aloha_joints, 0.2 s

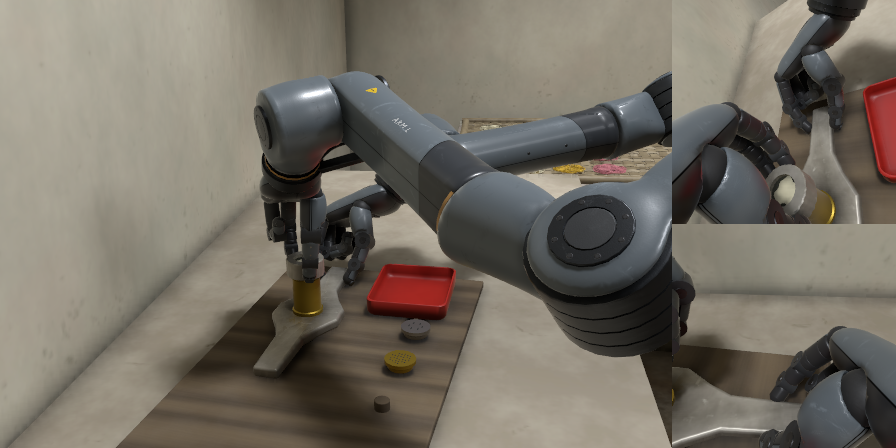R joints 47 20 -54 70 39 -43 66, 687 54 824, -7 53 -85, 100 1 -7, 14, tips 17 24 123, 25 64 125, 6 45 64, -14 43 57. L joints 39 39 -30 89 61 -67 -13, 658 165 890, -1 1 -100, -69 72 1, 39, tips 16 -18 124, 26 -74 125, 6 -73 124, -13 -40 64. Torso joints 647. Base. Camera 193 833 1230, 50 -80 -34, -85 -52 -4
[0.676, 0.689, -0.530, 1.553, 1.064, -1.177, -0.220, 0.40, 0.016, -0.018, 0.124, 0.026, -0.074, 0.125, 0.006, -0.073, 0.124, -0.013, -0.040, 0.064, 0.829, 0.351, -0.941, 1.226, 0.675, -0.752, 1.148, 0.15, 0.017, 0.024, 0.123, 0.025, 0.064, 0.125, 0.006, 0.045, 0.064, -0.014, 0.043, 0.057, 0.647, 0.000, 0.000, 0.000]

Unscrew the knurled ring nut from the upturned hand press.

[0.591, 0.629, -0.546, 1.663, 0.643, -1.205, 0.342, 0.25, 0.018, -0.034, 0.120, 0.025, -0.064, 0.123, 0.006, -0.063, 0.122, -0.013, -0.040, 0.061, 0.827, 0.348, -0.942, 1.222, 0.668, -0.749, 1.153, 0.00, 0.023, 0.050, 0.115, 0.023, 0.039, 0.114, 0.006, 0.045, 0.064, -0.013, 0.043, 0.057, 0.647, 0.000, 0.000, 0.000]
